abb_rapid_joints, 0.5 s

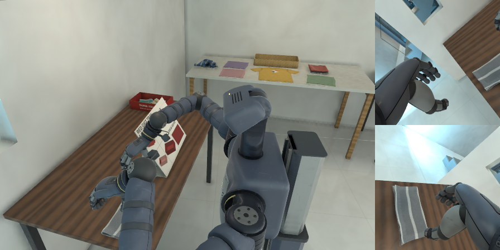R joints 99 56 -88 123 79 -57 31, 489 -118 999, 8 6 -99, 74 66 10, 70, tips 15 4 125, 21 89 126, 4 90 125, -13 90 122, -27 88 109. L joints 90 54 -55 130 73 -95 57, 460 170 1096, 14 -3 -99, -97 22 -14, 52, tips 15 -13 124, 21 -80 125, 4 -80 125, -13 -80 122, -28 -82 110. Torso joints 616. Base. Camera 142 703 1703, 13 -86 -50, -99 -15 -1
T_ROB_R: MoveAbsJ [99.4,55.9,-88.0,122.5,79.2,-57.4,30.5], vmax, fine, tool0;
T_ROB_R: g_MoveTo 70.4;
T_ROB_R: Set_thumb [14.9,4.0,124.5];
T_ROB_R: Set_index [21.4,89.3,125.5];
T_ROB_R: Set_middle [4.1,89.6,125.2];
T_ROB_R: Set_ring [-12.9,89.6,122.1];
T_ROB_R: Set_little [-27.1,88.1,109.5];
T_ROB_L: MoveAbsJ [90.1,53.9,-54.6,129.5,73.1,-95.1,56.8], vmax, fine, tool0;
T_ROB_L: g_MoveTo 51.6;
T_ROB_L: Set_thumb [14.7,-13.4,124.3];
T_ROB_L: Set_index [21.0,-79.6,125.1];
T_ROB_L: Set_middle [4.0,-80.2,125.3];
T_ROB_L: Set_ring [-13.0,-80.0,121.7];
T_ROB_L: Set_little [-27.7,-82.3,109.5];
Set_torso [616.0];
Set_base [0.0,0.0,0.0];

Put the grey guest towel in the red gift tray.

T_ROB_R: MoveAbsJ [91.8,50.7,-91.9,113.0,87.6,-47.4,5.0], vmax, fine, tool0;
T_ROB_R: g_MoveTo 70.8;
T_ROB_R: Set_thumb [14.9,4.3,124.5];
T_ROB_R: Set_index [21.3,88.9,125.5];
T_ROB_R: Set_middle [4.1,89.1,125.2];
T_ROB_R: Set_ring [-12.9,89.3,122.1];
T_ROB_R: Set_little [-27.8,91.3,108.1];
T_ROB_L: MoveAbsJ [90.4,53.7,-54.5,129.3,73.3,-95.2,56.7], vmax, fine, tool0;
T_ROB_L: g_MoveTo 51.8;
T_ROB_L: Set_thumb [14.7,-13.1,124.3];
T_ROB_L: Set_index [21.0,-79.0,125.2];
T_ROB_L: Set_middle [4.0,-79.9,125.3];
T_ROB_L: Set_ring [-12.9,-79.4,121.8];
T_ROB_L: Set_little [-27.5,-81.6,109.5];
Set_torso [613.8];
